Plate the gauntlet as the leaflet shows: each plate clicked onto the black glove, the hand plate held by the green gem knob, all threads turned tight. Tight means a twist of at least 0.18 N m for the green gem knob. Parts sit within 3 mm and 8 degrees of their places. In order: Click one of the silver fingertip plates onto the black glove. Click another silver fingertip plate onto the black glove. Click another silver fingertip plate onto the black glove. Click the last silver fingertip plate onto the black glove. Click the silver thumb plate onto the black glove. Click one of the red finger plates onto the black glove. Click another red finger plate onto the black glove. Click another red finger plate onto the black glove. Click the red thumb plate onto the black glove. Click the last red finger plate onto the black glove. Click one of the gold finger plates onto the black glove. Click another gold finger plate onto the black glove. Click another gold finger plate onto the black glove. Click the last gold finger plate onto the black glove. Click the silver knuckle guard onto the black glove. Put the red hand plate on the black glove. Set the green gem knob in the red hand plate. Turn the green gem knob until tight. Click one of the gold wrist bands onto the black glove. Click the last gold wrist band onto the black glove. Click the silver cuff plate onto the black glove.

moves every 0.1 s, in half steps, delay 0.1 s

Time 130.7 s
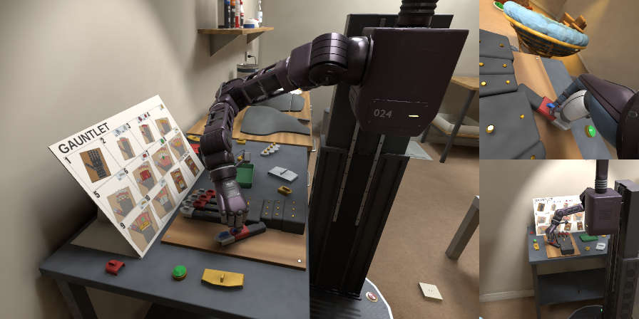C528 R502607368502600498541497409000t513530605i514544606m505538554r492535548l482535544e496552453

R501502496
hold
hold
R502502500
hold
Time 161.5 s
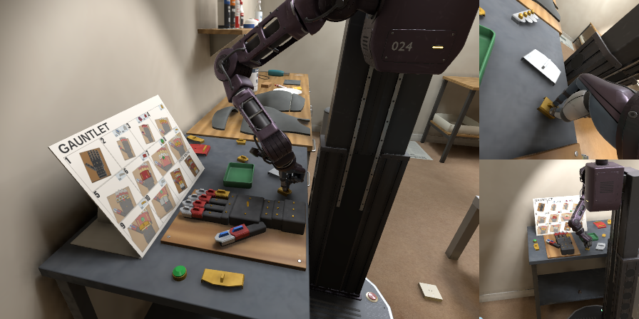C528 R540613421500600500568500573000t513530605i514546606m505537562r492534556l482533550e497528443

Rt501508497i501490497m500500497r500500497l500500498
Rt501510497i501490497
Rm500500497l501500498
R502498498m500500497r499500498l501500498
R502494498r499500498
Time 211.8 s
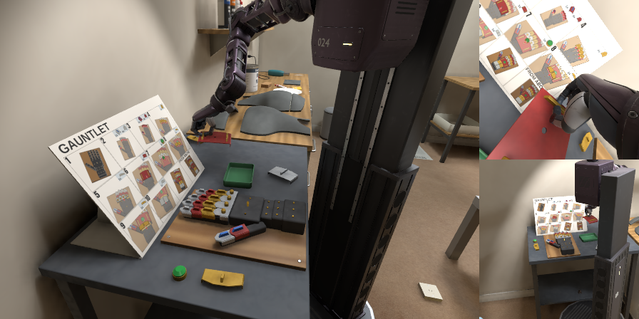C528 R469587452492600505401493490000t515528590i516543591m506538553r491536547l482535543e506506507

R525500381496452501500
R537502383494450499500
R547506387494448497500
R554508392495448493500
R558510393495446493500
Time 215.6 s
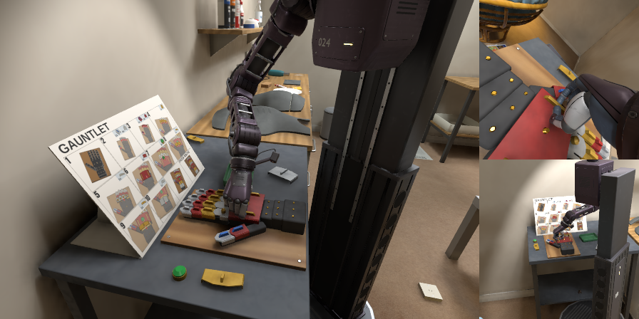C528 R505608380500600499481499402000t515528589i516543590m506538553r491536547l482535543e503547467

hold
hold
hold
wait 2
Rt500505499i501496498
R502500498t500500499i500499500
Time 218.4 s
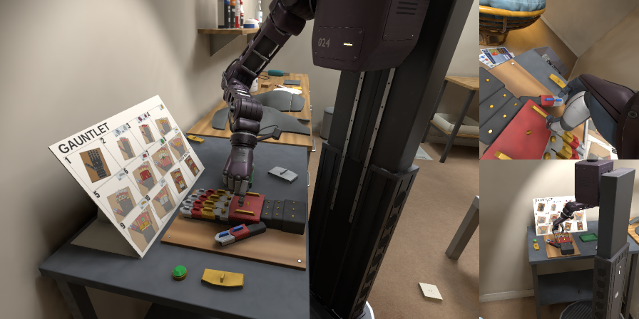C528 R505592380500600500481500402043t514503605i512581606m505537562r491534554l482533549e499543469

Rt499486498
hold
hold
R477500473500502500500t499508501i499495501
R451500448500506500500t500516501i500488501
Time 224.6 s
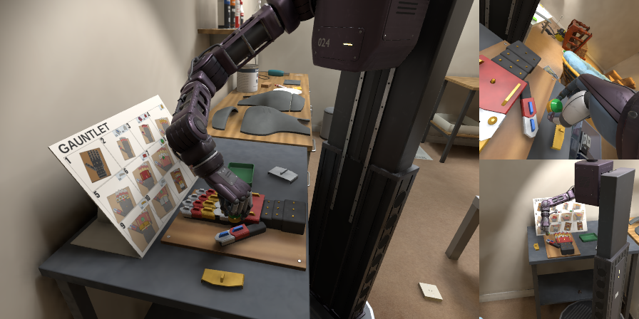C528 R501592364500600500597500478013t513521604i513557605m505538553r492536547l482535543e480530429

R526500532500424500500e479452451
R524500533500424500500e482448446
R520500534502424500500e486448444
R515500536502424500500e493448442
R513500535502424500500e497448442
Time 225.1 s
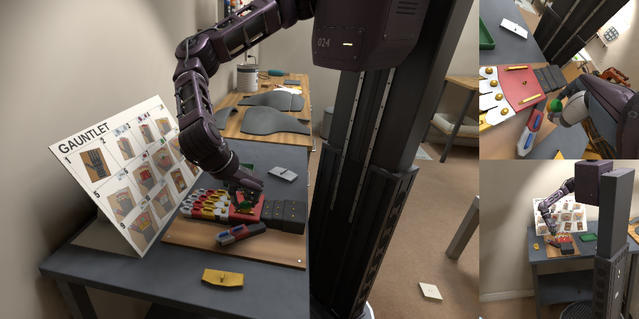C528 R506593373499600499591501541013t513521604i513557605m505538553r492536547l482535543e476518417

R509500536502424500500e501448443
R507500538502424500500e503458454
R504498540502426500500e507476465
R504500540500426500500e507484473
R505502538500424500500e511474463
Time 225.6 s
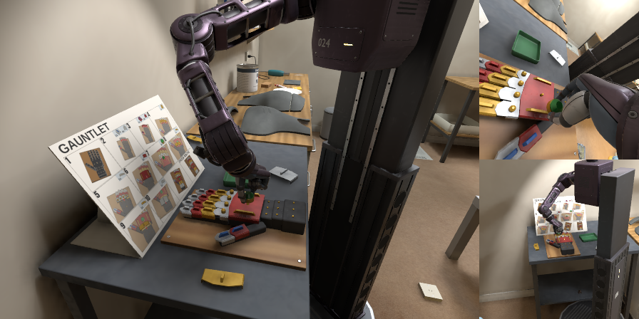C528 R507592381499600500555501584013t513521604i513557605m505538553r492536547l482535543e476510408

R505510538502426500500e514478462
R503516535502430500500e517490465
R504526529502442500500
R502532521500460500500
R502530513500476500500
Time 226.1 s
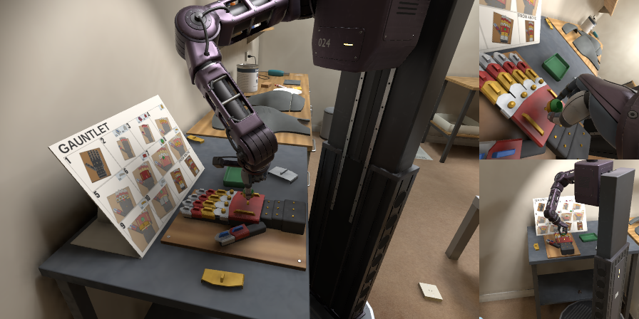C528 R508597390500600500499500600013t513521604i513557605m505538553r492536547l482535543e480508400

R503520505
R504510501500496502500
hold
Rt502512497
hold
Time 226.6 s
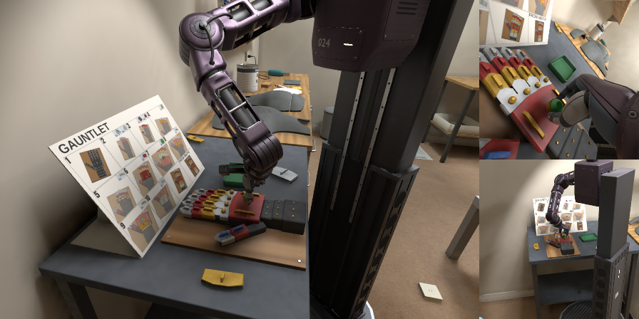C528 R508600391499600500493500600013t513521604i513557605m505538553r492536547l482535543e481510400

hold
hold
R500500500502500498500
R500502500506500499500
R500506498506500499500
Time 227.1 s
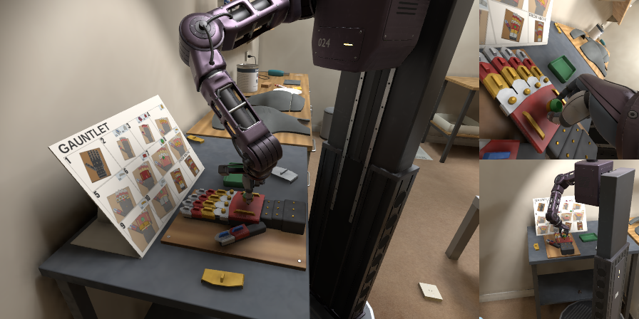C528 R508601391500600501494499600013t514521604i513557605m505538553r492536547l482535543e481510400

R502510498
R502512500
R502512500
R502512500
R502514500
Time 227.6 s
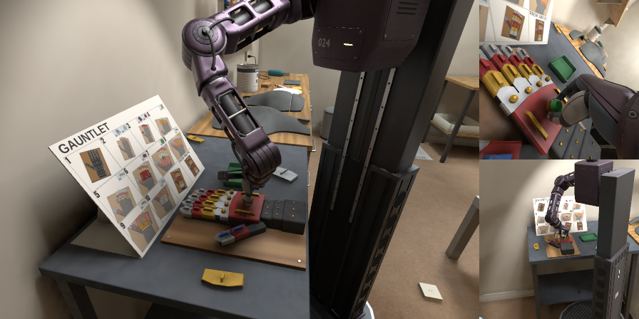C528 R508603391500600503494497600013t514521604i513557605m505538553r492536547l482535543e483512399

R502514500
R502498500
R500496500
hold
hold
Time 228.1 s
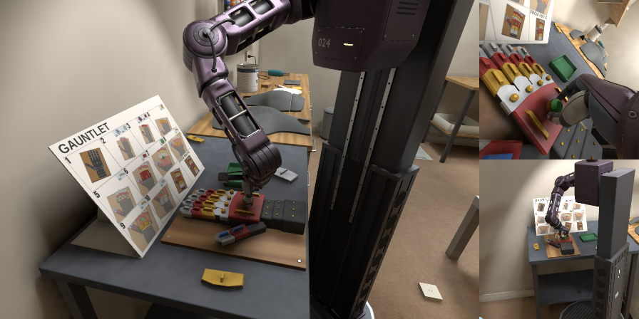C528 R508604391500600503493497600013t513521604i513557605m505538553r492536547l482535543e483513399

hold
hold
R502500500500548500500
R502500500500598500500
R500500502500628500500e460512580
R500500502500628498500
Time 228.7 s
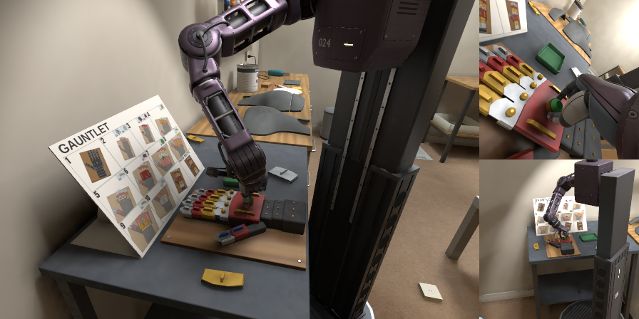C528 R508604391501600502534497594013t513521604i513557605m505538553r492536547l482535543e480514405

R502500500500630500500e463506597
R502500500500630500500
R502500502500630500500e473500609
R502500502500630500500
R502500500500630500500
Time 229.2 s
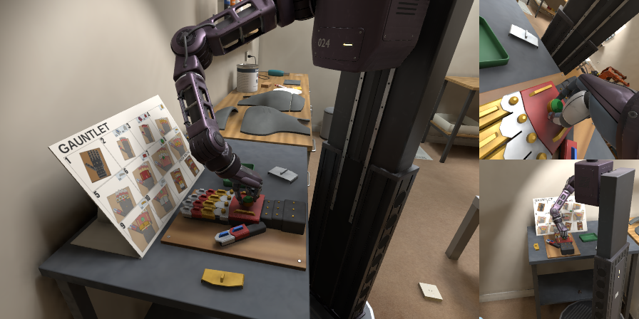C528 R508604391502600500600498502013t512522604i513557605m505538553r492536547l482535543e471516433

R502500500500624500500
R502500500498598500500
R502500500498568500500
R502500500498550502500e493482513
R504500501500544500500e502498523
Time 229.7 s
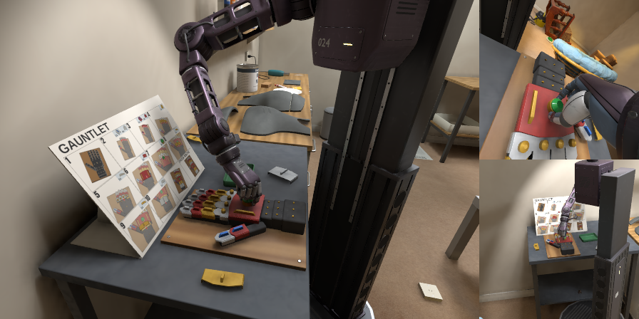C528 R508604391502600499577497436013t512522604i513558605m505538553r492536547l482535543e470514447

R506498499498542498500
R508500500498546498500
R508500500500562500500
R506500499502578502500
R502500500502582502500t505513497
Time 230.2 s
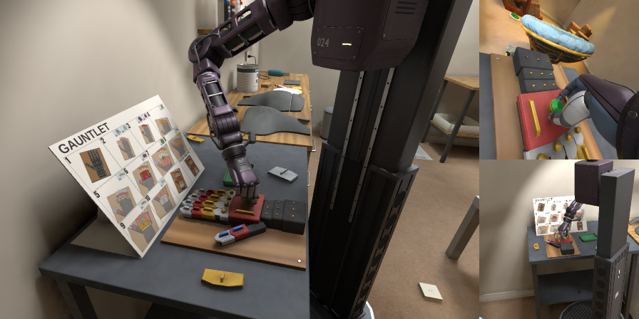C528 R508604391502600498542497409013t511521604i513557605m505538553r492536547l482535543e477522461

R502500500499570504500
R502500500500552502500
R502500498500542502500
R504500499500540502500
R504500499500540502500t501511497
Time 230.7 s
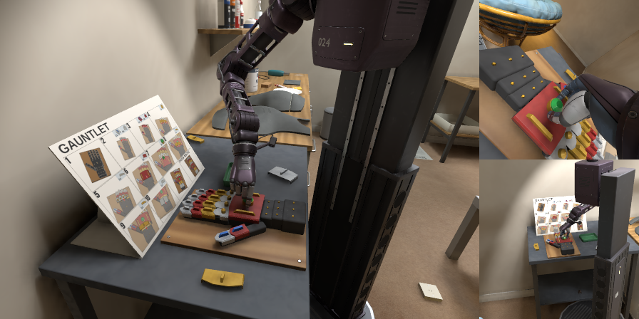C528 R508604391500600498493498400013t514522604i513558605m505538553r492536547l482535543e495536476

R504500499500540500500
R505500497500564500500
R505500495500596500500
R505500497500622502500
R503500494500630502500e684578436
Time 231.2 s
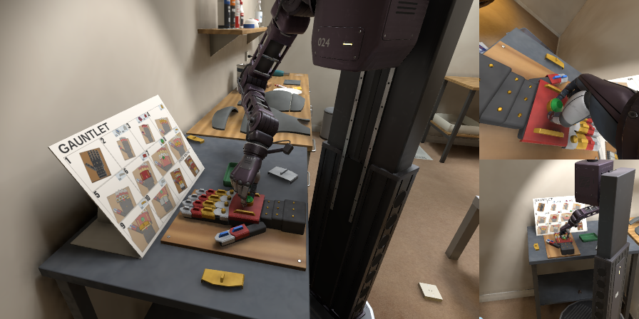C528 R508604391499600498440498420013t514522604i513557605m505538553r492536547l482535543e513546478

R501498494502632502500e722566397
R501500496502630500500e727538361
R504500499504596501500e660510381
R504500499504548501500
hold
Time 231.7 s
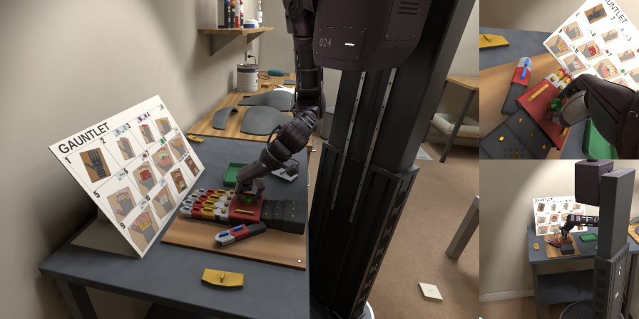C528 R508604391498600501400498505013t514522604i513558605m505538553r492536547l482535543e560558453

hold
hold
R501500496500500498500t500507498i500492498
R501498496499492496500t500502500i500498500e504500503
R501498496499452496500t500498500i500501500e488496540
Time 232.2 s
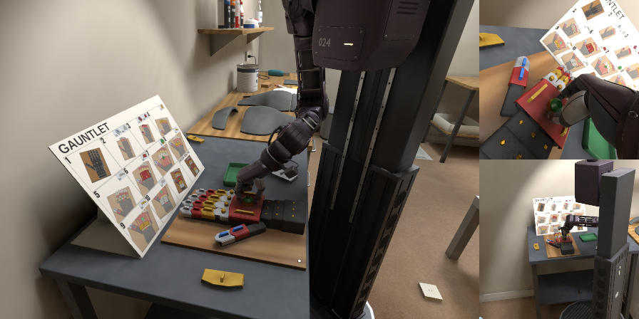C528 R508604391498600501400498505013t514522604i513557605m505538553r492536547l482535543e560558452

R500500498498406498500t500497500i501504500
R500500498500378500500t500496500
R498500498500370500500
R499498496500368498500t500497500m500500501r500500501l500500501
R501498496498368498500t499498500i499501500m500499505r500499504l500499503
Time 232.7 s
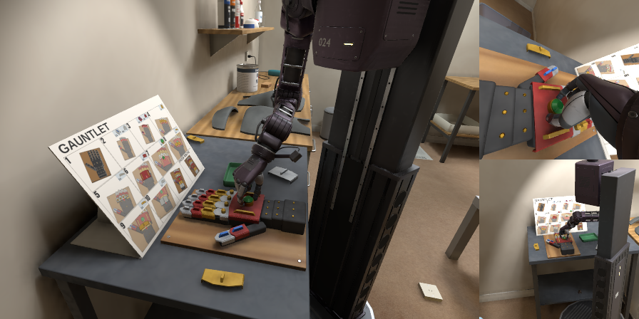C528 R508604391499600501430500429020t514517604i513562605m505538553r492536547l482535543e543556471

R502500498498368498500m500498506r500499503
R500500500500370498500m500499506r500499506l501498503
R498500502500370498500m500500505r500499504l501499503
R496498501501370496500r500499504l501499502
R496498501501370496500r500500502
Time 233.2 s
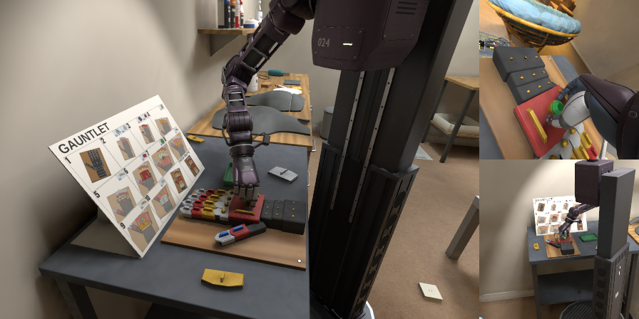C528 R509604391499600500542501409021t513516604i512563605m505536561r492534554l482533548e492536472

R498498498500370498500l500500501
R501498496500368498500l500500501
R503496496500366498500l500500501
R505496497500368498500l500500501e472488380
R505498497502368498500e466464363
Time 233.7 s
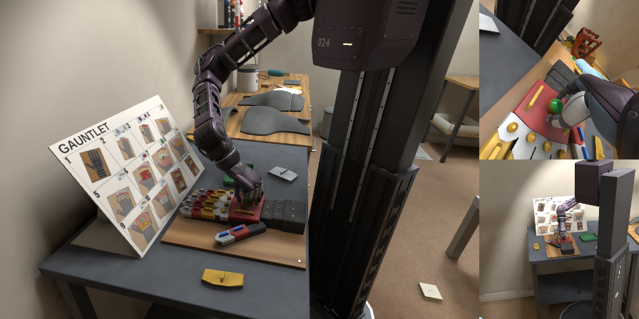C528 R508604391499600499599501484021t513516604i512563605m505536562r492534555l482532549e481531453

R503498496502368500500e466438342
R498498498502368500500e481426337
R498498500502368500500t499500500e503432348
R498498502502368502500e521452370
R498498502502368502500
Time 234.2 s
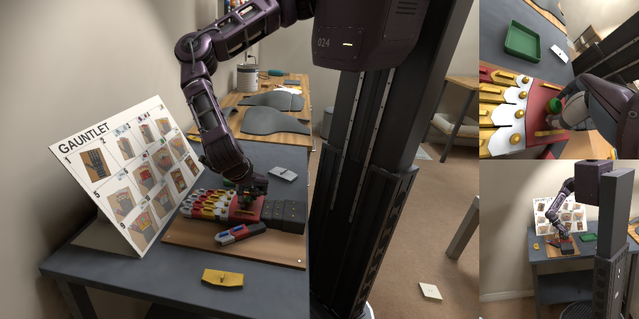C528 R508604390501600499550501587021t513516604i512563605m505536562r492534556l482533550e477517413

R498498500502376502500e534480419
R500498500502416502500
hold
hold
hold
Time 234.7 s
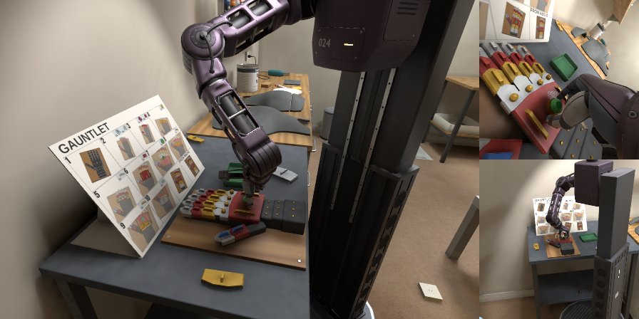C528 R508604391500600500493500600021t512516604i512563605m505536562r492534556l482533550e481514402

Rt500505500i500496500
hold
Ri500496500
Rt500504500i500496500
Rt500499500i500496500
Rt500501500i500499500
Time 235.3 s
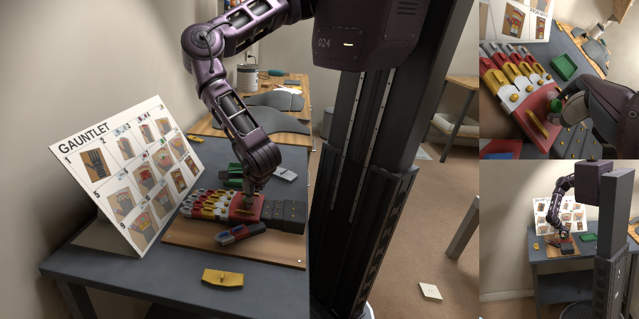C528 R508604391500600500494500600015t512519605i512558605m505536562r492534556l482533550e482514402

Rt501506499i501495499r500500499l500500499
Rt501511498i501491498m500500498r500500497l500500498
Rt501512497i502489497m500500497l501500498
Rl501500498
R502500498500524500500t501512497i502488497m500500497r500500498l501501498
R502500498500568500500i501488497r500500498
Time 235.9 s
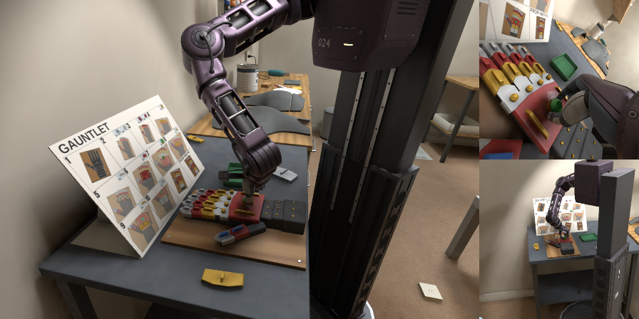C528 R508604391500600500494500600013t513521604i513557605m505536559r492534553l483533547e482514402

R500500500500606500500m500500497r500500498l500500498
R500500500500622500500e467510575
R502500500500624500500m500500497r500500498l500500498
R502500498500624500500
R502500498500624500500m500500498r500500498e474504601
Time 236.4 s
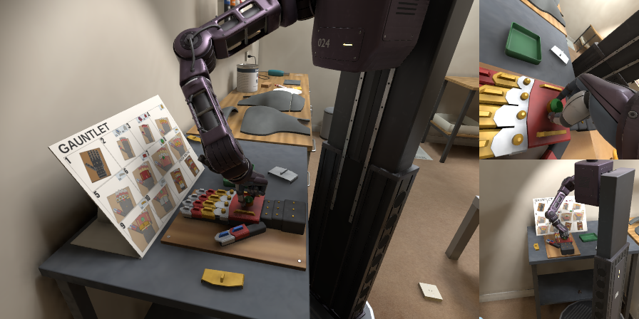C528 R508604391500600500581500558012t512522604i513557605m505537554r492534549l482533544e474517421

R502500500500624502500
R502500500500622502500e484496601
R500500500498624502500t503512497m500501499r499501499l500501499
R500500500498616500500e494488582
R500500500498600502500
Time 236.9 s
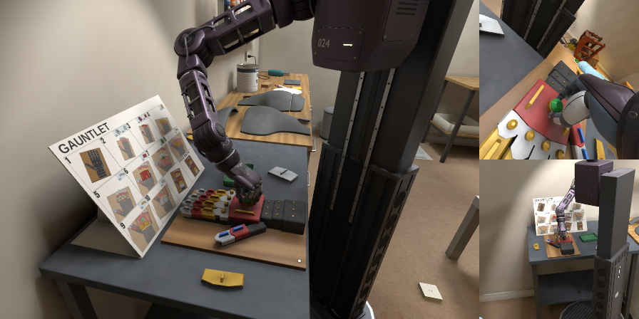C528 R508604391499600501591501459013t512522604i513557605m505537553r491535548l482534543e471516444

R502500500500586500500e507502560
R506500499498584500500e536544595
R506500499498588500500t501511498r500501499l500501499
R504500499500594502500
R504500499500606502500
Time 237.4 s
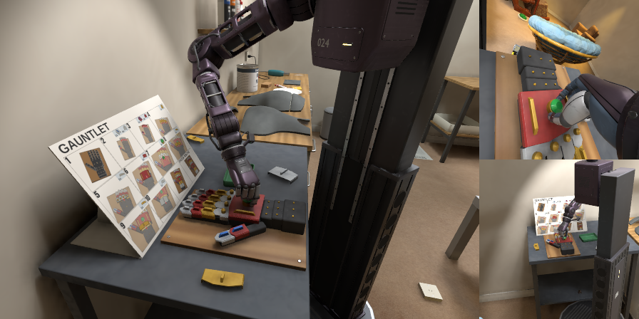C528 R508604391501600501539501408013t511521605i513556605m505538553r491535547l482535543e481526465

R502500498500618502500t504513497r500501500
R502500500499624504500
R502500500499626504500
R502502500499626504500e636580492
R502500498500626502500
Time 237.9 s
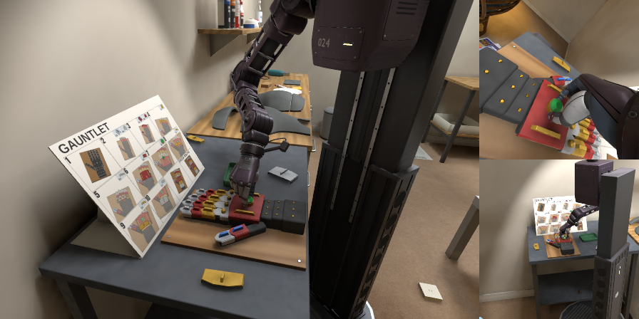C528 R508604391501600501451501413013t513522605i513557605m505538553r492536547l482535542e506543477

R503500496500622502500e660572442
R503500494502614502500e693562418
R504500499504584503500e668538421
R504502499504546501500
hold
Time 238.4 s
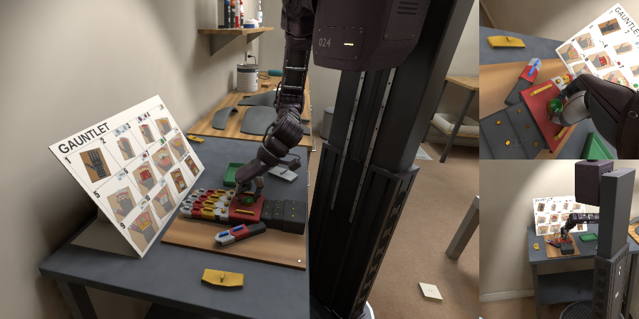C528 R508604391500600500402500482013t514522605i513557605m505538553r492536547l482535542e544558463

hold
R502500498
Rt500511497
Rt500508498i501491498
Rt500502500i500497500e513500496
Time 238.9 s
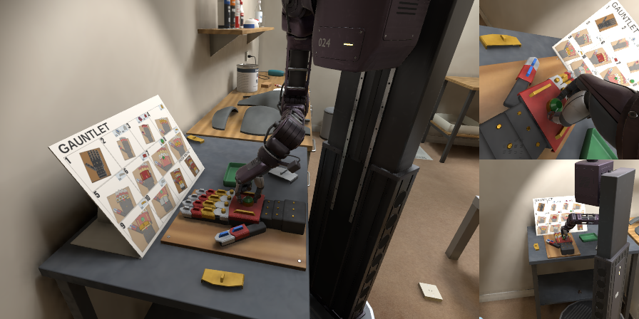C528 R508604391500600501401500484013t513522605i513557605m505538553r492536547l482535542e547559461

R503500496500488500500t500499500i500501500e518498501
R503500496500448500500t500497500i500503500e501490535
R501500496500406500500t500494500i500505500
R498500498498382500500i501504500m500499504r500500503l500500502
R498500498498376500500m500500505l500499503
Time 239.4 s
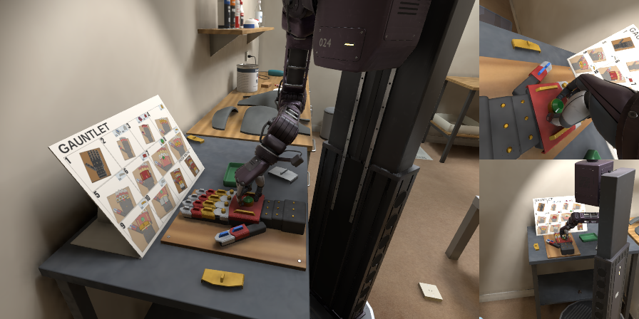C528 R509604390500600501416500446020t513518605i512563606m505537553r492536547l482535542e546557467

R498500498498374498500t499499500i500500499m500500506r500497504l501498505
R501498496500374498500m500500505r500498505l500499502
R500498498500374498500i499499500m500500504r500500503l501498503
R500498500500376498500m500500503r500501503
R497500504500376498500r500500502l501499502
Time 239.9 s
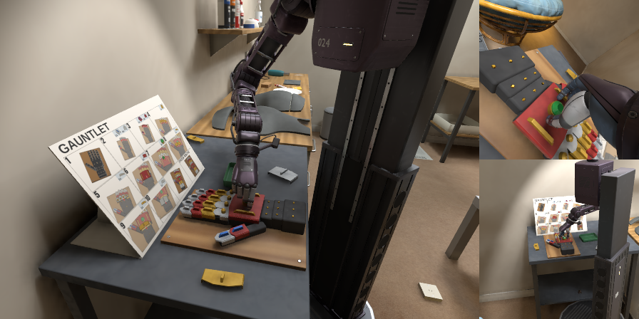C528 R509604390499600501516501401022t512515605i512563605m505537561r492535554l482532548e499540475

R496498501501376496500l500500501
R496498499501378496500
R498496498501376496500l500500501
R502498498500374498500
R504498499500374498500l500501501
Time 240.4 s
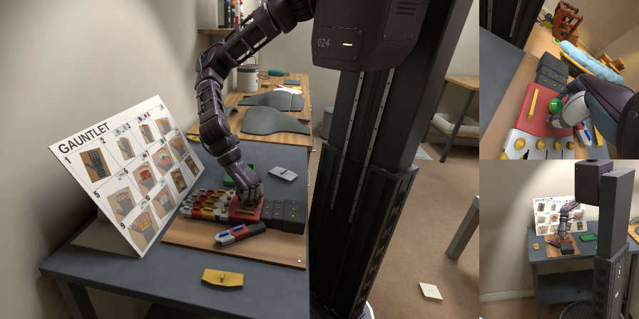C528 R508604391499600500593501464022t512515605i512563605m505537562r492534555l482532550e480530454

R504498499502374498500e480486384
R502496498502374498500e475462369
R500498498502374500500e478442353
R498498500502374500500e492436352
R498498500502376502500e509440359
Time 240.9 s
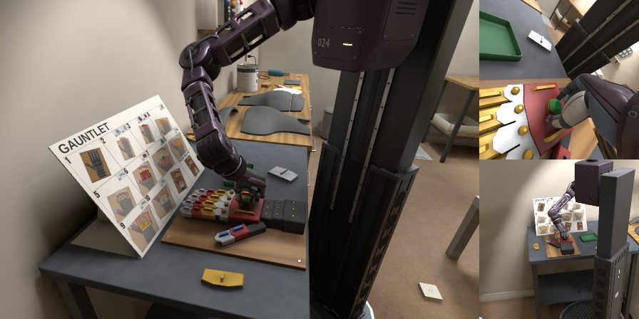C528 R509604390500600499584500554022t512515605i512563605m505537562r492534555l482533550e476524430

R498498502502374502500
R500498502502374502500e533474405
R500496502502386502500
R500496500502424502500
hold
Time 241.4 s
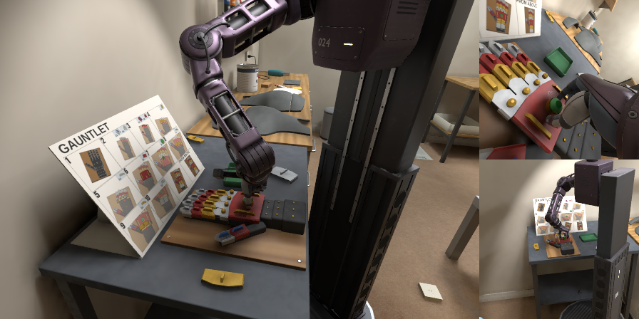C528 R508604391500600499496501600022t512515605i512563605m505537562r492534555l482533550e481514403

hold
R500500500
hold
Rt500506500i500494500
hold
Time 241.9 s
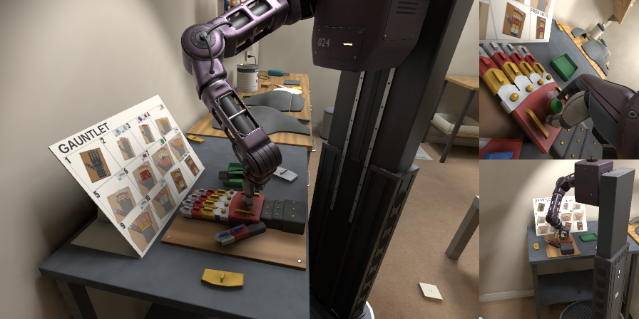C528 R508604391500600500493500600020t512517605i512562605m505537562r492534555l482533550e482514402

Rt500506500i500494500
Rt500505500i500498500
Rt500502499i501496499
Rt500507498i501492498m500500499r500500499l500500499
Rt501511497i502487497m500500497r500500497l500500498
Rt501512497i502487497l501500498
R500500500500510500500t501512497m500500497l501500498
R500500498500552500500m500500497r500500498l501501498
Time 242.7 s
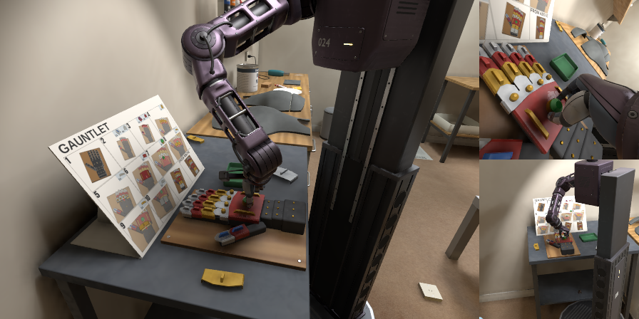C528 R508604391500600500493500600013t513522604i513557605m505537560r492534553l482533548e482515402

R500500500500598500500r500500498e473510554
R500500500500624500500t502512497m500500497r500500498l500500498
R500500500500630500500
R502500500500630500500t504512497m500500498r500500498l500500498e467508595
R502500500500630500500m500500498r500500498
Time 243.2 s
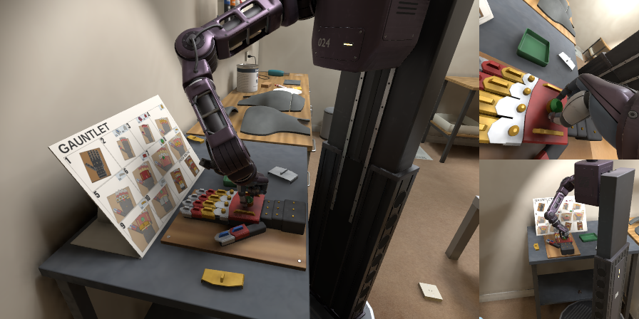C528 R508604391500600500563500577013t511522604i513557605m506537555r492534550l482534546e476517415

R500500500500630500500e477500608
R500500502500632502500
R500500502500630502500m500501499r500501499l500501499e489492606
R502500502498626502500
R502500502498610502500
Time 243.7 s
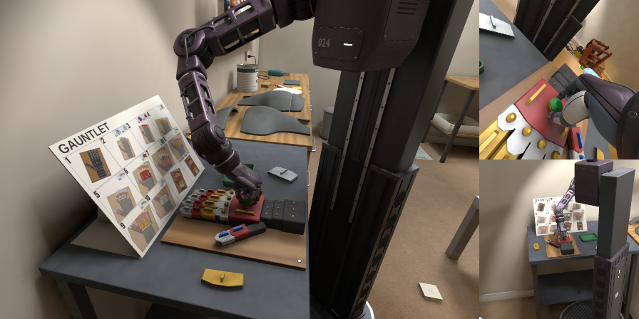C528 R508604391499600501595501468013t512522604i513558606m506538553r492534548l482534544e471516444

R504500501498590500500e509506569
R506500499498580498500t503510497r499501499e537544591
R508500502498586500500
R506500501500596502500
R504500501500606502500t504513497l500500499
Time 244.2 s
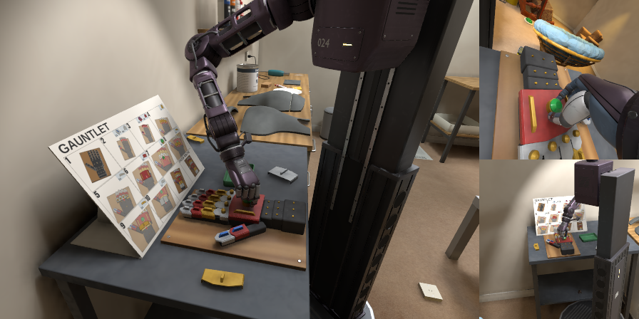C528 R508604391501600501552501415013t512521604i513557605m506538553r491535547l482535543e477523460

R504500501500616502500
R504500501499628504500
R504500501499632504500
R504500501499632504500e647584488
R505500497499632504500
